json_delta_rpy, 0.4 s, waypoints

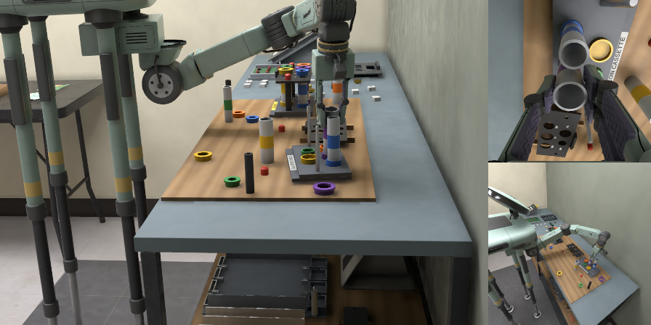R 622 -397 130, -1 13 -99, -100 -4 0, 32. Base. Camera 385 -1836 502, 2 95 -31, 100 -4 -5

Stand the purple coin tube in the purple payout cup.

{"arm": {"position": {"x": -0.5, "y": 5.3, "z": -5.0}, "rotation": {"roll": -4.9, "pitch": -0.1, "yaw": 0.0}, "grip": 0.00}, "base": {"forward": -0.1, "left": 0.0, "turn_left": 0.0}}
